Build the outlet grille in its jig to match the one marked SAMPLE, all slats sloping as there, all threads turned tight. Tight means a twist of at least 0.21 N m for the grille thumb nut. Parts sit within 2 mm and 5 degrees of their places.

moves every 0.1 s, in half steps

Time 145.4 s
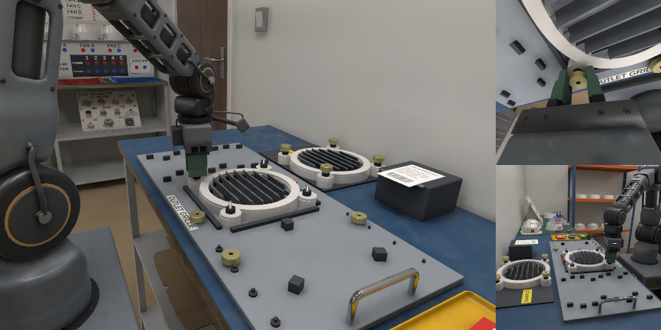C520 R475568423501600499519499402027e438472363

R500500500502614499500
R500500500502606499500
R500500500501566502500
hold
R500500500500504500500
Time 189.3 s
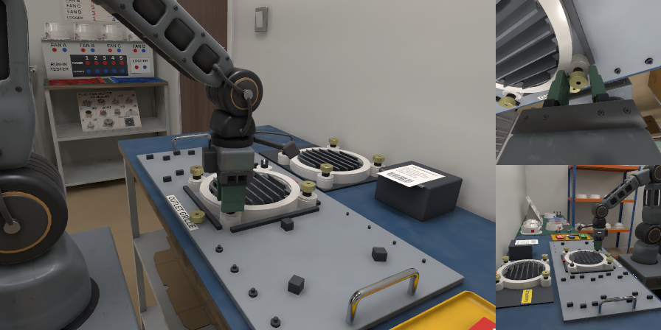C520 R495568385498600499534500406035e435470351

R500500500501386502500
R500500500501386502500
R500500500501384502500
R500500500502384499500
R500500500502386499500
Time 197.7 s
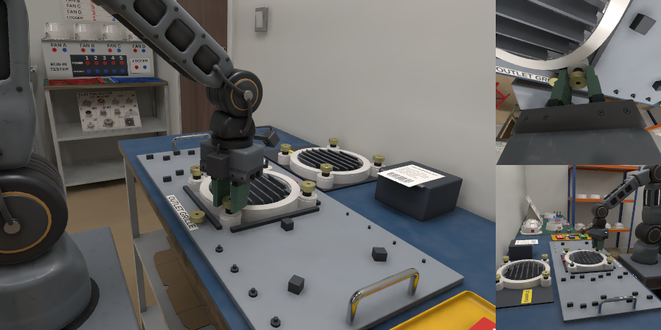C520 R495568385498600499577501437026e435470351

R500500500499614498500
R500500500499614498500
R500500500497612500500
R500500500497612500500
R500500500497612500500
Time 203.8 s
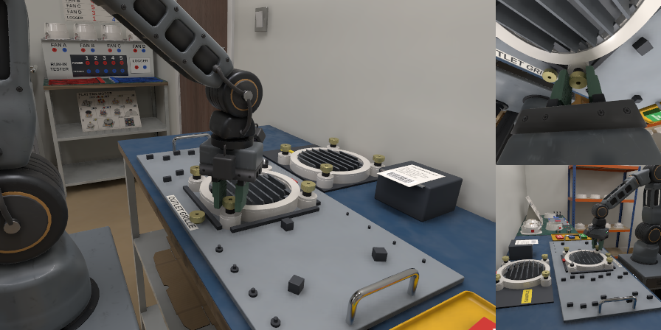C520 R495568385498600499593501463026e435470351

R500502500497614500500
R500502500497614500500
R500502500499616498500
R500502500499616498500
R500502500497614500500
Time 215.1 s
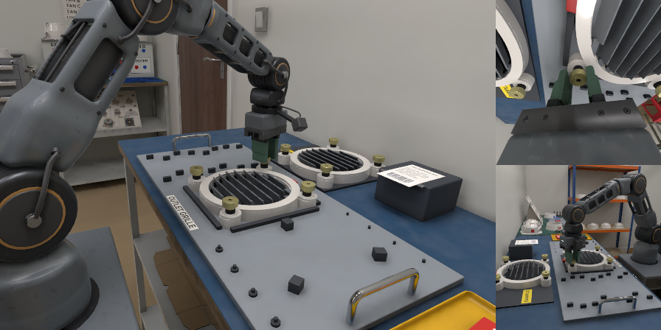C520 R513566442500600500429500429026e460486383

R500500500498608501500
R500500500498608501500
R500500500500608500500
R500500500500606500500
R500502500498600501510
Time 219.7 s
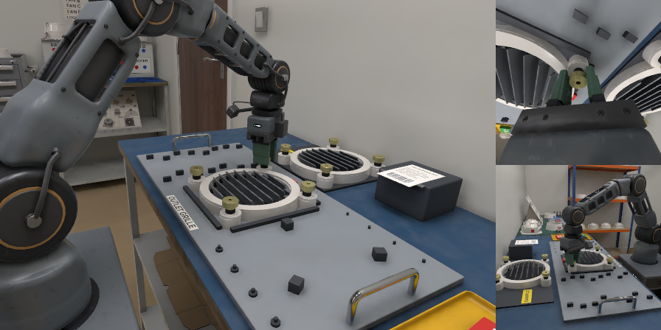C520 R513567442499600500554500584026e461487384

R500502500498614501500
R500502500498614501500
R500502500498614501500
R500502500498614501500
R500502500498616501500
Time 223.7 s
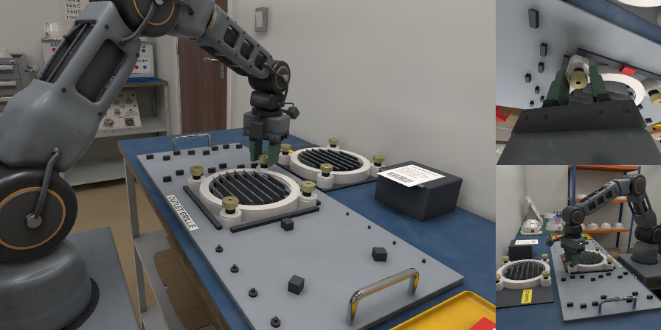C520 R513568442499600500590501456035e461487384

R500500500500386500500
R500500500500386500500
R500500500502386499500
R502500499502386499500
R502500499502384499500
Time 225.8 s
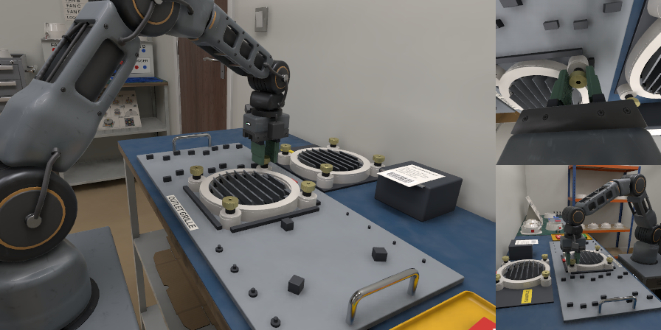C520 R513568442500600500590500544026e461487384

R500502500498614501500
R500502500498614501500
R500502500498614501500
R500502500500614503500
R500502500501616502500
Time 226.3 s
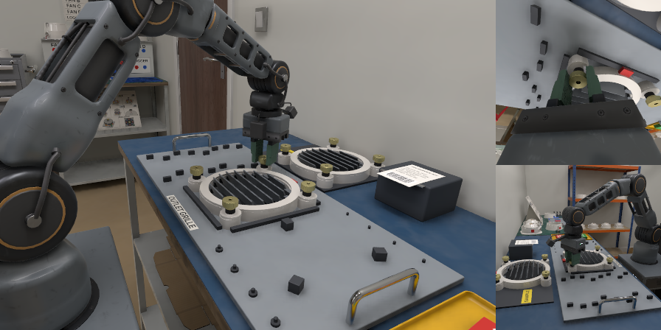C520 R513568442500600500581500441026e461487384

R500502500500616500500
R500502500498614501500
R500502500500614503500
R500502500501616502500
R500502500500616500500
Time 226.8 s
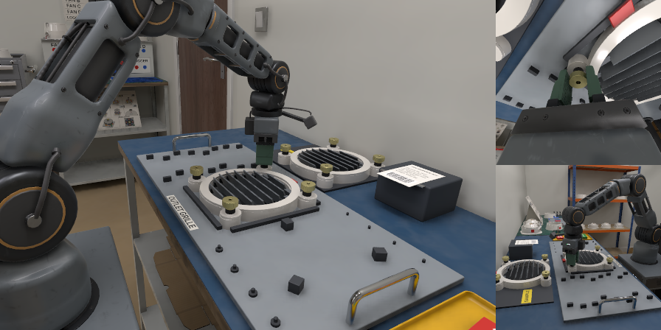C520 R513568442499600500496500400026e461487384

R500502500500614500500
R502502499500614500500
R502502499498614501500
R502502499498616501500
R502502499498616501500
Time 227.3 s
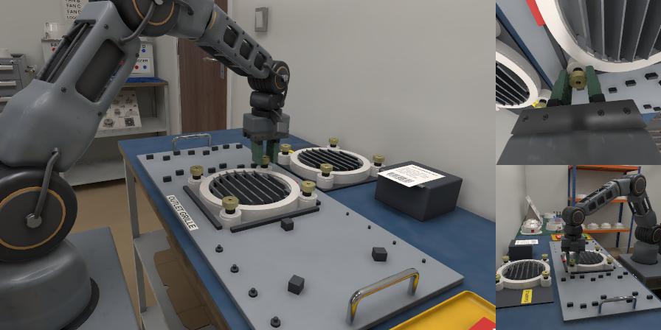C520 R513568443500600500405500468026e461487384

R500502500500614500500
R500502500500614500500
R500502500498608501510
R500502500500566500509
R500502500500524500500
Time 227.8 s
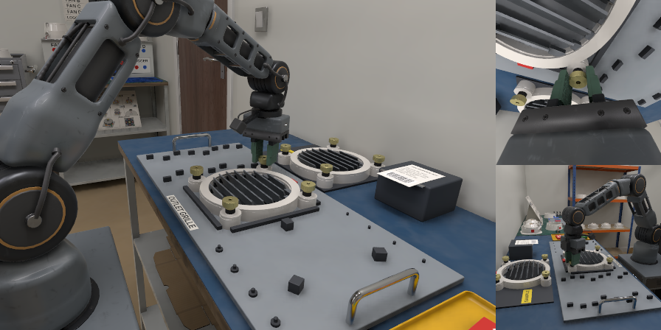C520 R513568442500600500413500549026e461487384

hold
hold
hold
R500498500500490500500
R500498500500450500500
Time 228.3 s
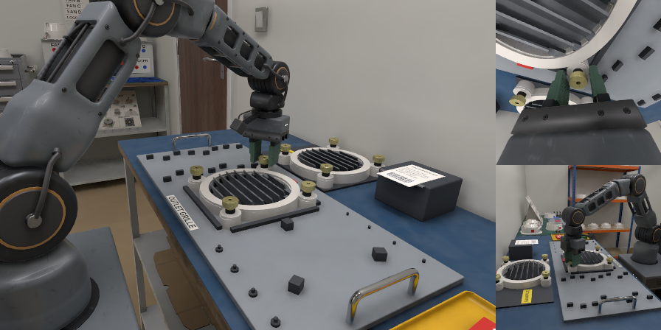C520 R513568442500600500409500543035e461487384

R500498500500408500500
R500500500502390499500
R500500500503386500500
R502500499500384500500
R502500499500386500500
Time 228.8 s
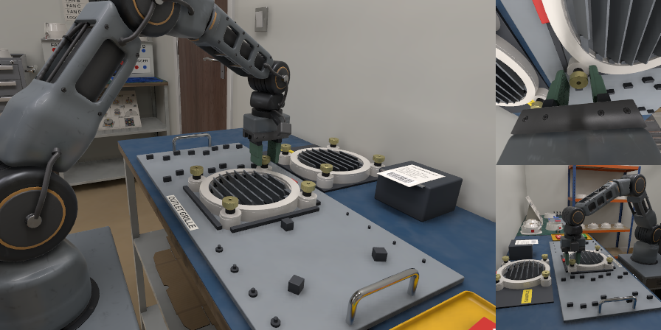C520 R513568442500600500418500443035e461487384

R500500500500386500500
R500500500500386500500
R500500500500386500500
R500500500502386499500
R500500500502384499500
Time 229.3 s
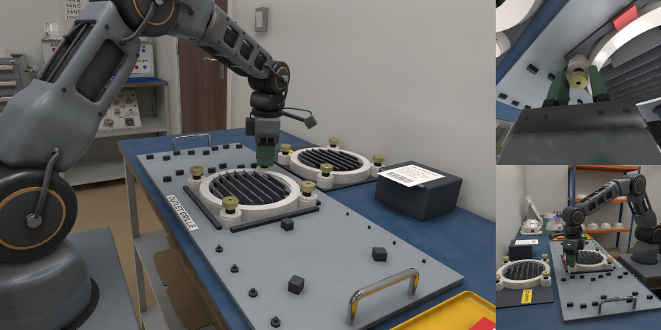C520 R513568442500600500513500401035e461487384

R500500500500384500500
R500500500500386500500
R500500500500386500500
R500500500500386500500
R500500500502386499500
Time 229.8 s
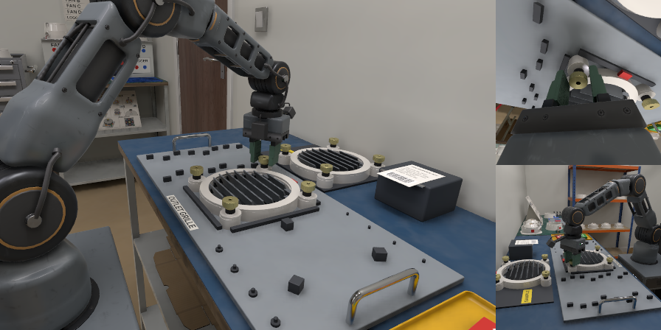C520 R513568443499600500594501465035e461487384

R500500500502386499500
R500498500500384500500
R500500500500384500500
R500500500502386499500
R502500499502386499500
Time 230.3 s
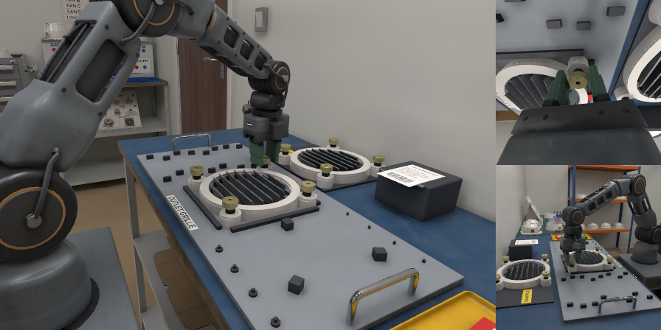C520 R513568443499600500574500567035e461487384

R500500500500386500500
R500500500500386500500
R500500500502394499465
R499500498502434499500
R499500498500476500500
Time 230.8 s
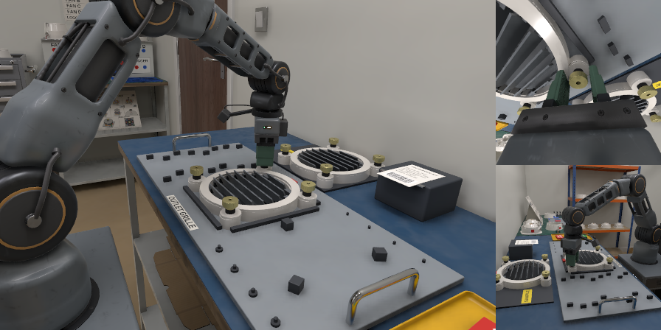C520 R513568442499600500499500600035e461487384

hold
hold
hold
hold
hold
R500500500500548500500
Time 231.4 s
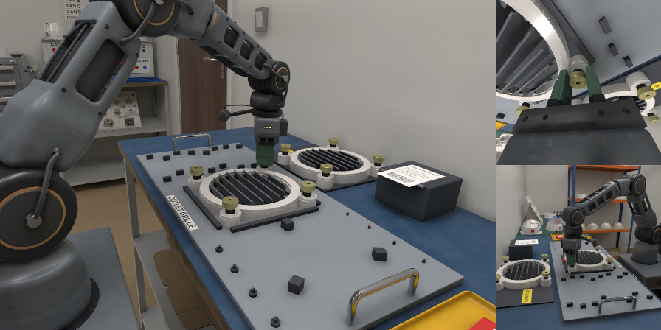C520 R513568442499600500503500600026e461487384

R500500500500594500500
R500500500500610500500
R500500500498612501500
R500500500498612501500
R500500500498612501500
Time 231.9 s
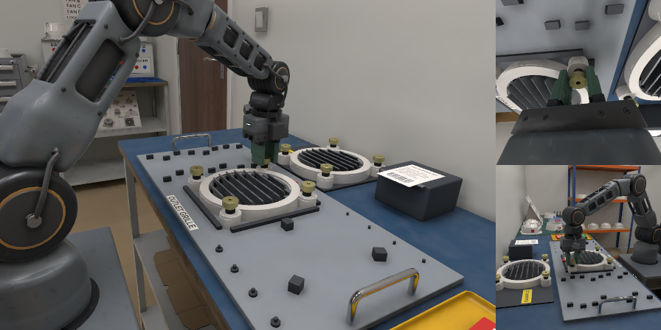C520 R513568442500600500588500547026e461487384

R500500500498612501500
R500500500498612501500
R500500500498612501500
R500500500500612503500
R500500500500612503500
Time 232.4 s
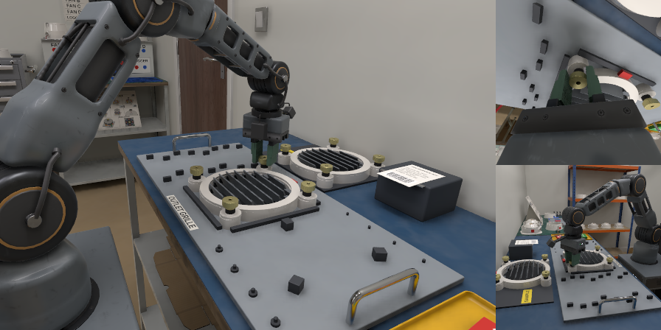C520 R513568442500600500584500446026e461487384

R500500500501612502500
R500500500500612500500
R500500500500612500500
R500500500501610502500
R500500500500610503500
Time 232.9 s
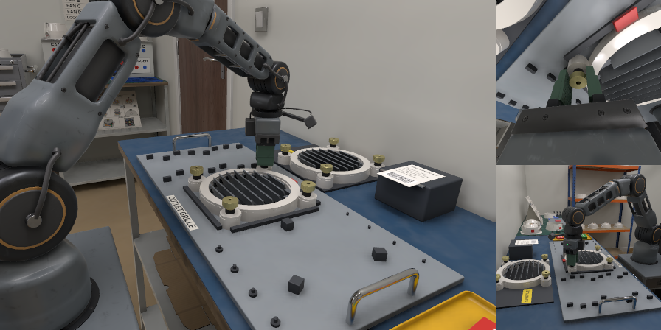C520 R513568442500600500494500400026e461487384

R500500500500612503500
R500500500500604500500
R500500500500566500500
hold
hold
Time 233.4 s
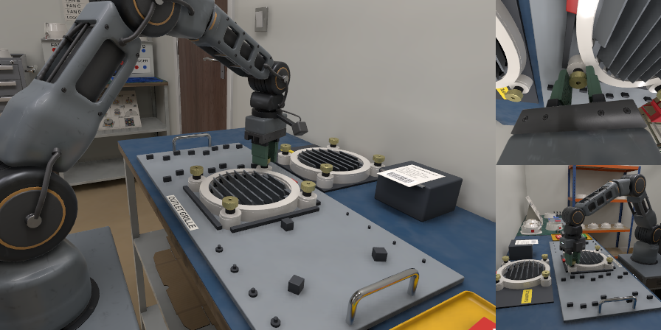C520 R513568442499600500438500421026e461487384

R500500500500502500500
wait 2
R500500500500514500500
R500500500500526500500
R500500500500520500500
hold
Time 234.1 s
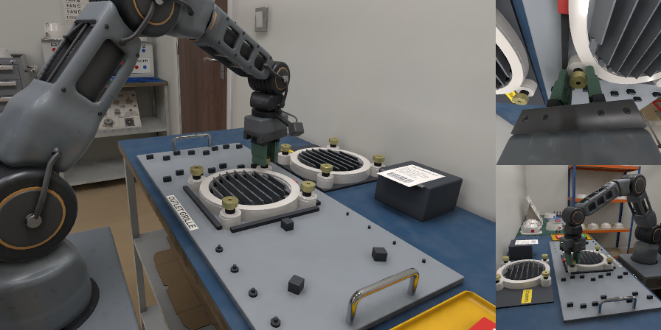C520 R513568442499600500430500429027e461487384

hold
R500500500500502500510
hold
hold
hold
hold
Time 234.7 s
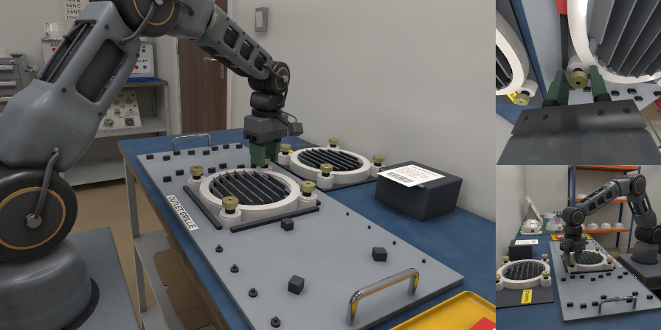C520 R513568442499600500429500430037e461487384

hold
R500498500
R500484500
R500466500500500500540
R500444500500500500540
R500426500500500500540
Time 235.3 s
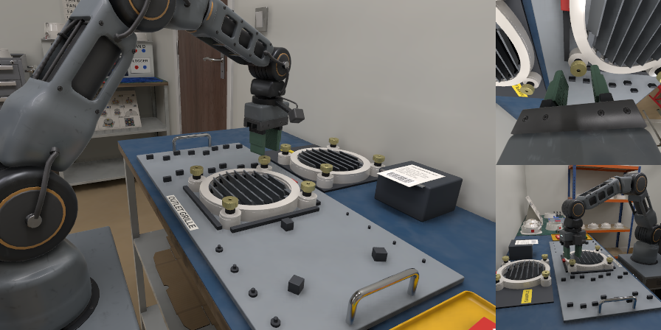C520 R513559443499600500429500430044e459485383

R500422500500500500540
R502426499500500500540
R502444499500500500536
R500462500
R500482500
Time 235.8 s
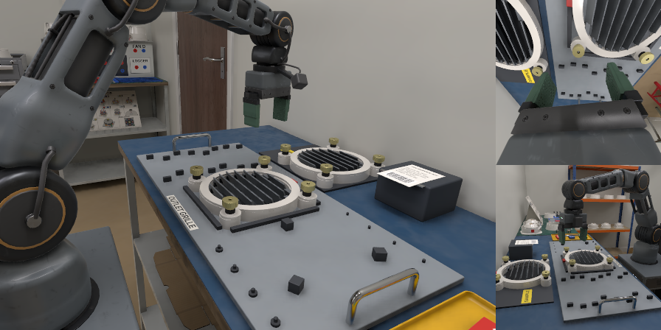C520 R513543442500600501429500430089e457483380

hold
R500500500
hold
hold
hold
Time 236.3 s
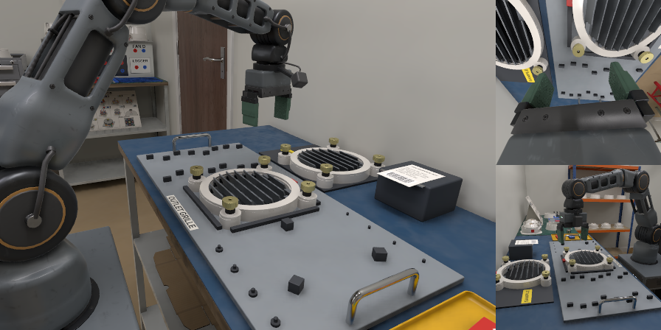C520 R513543442500600500429500430094e457483380

hold
hold
hold
hold
hold
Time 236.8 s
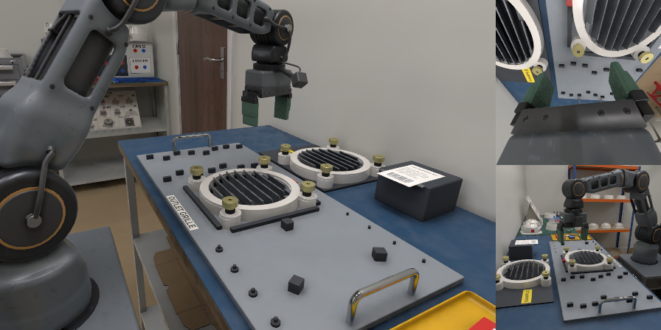C520 R513543442500600500429500430094e457483380

done
